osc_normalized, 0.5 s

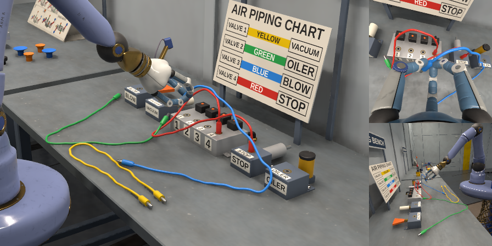R 533 273 168, 74 26 -62, 16 -96 -22, 7, tips 0 -14 146, 8 8 144, -2 9 142. Base. Camera 273 -1147 714, 17 90 -40, 98 -18 1

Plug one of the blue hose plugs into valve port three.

[0.190, 0.162, -0.156, -0.195, -0.485, 0.277, 0.56, 0.000, 0.032, -0.031, -0.032, -0.025, -0.050, 0.038, -0.019, -0.050, 0.000, 0.000, 0.000]
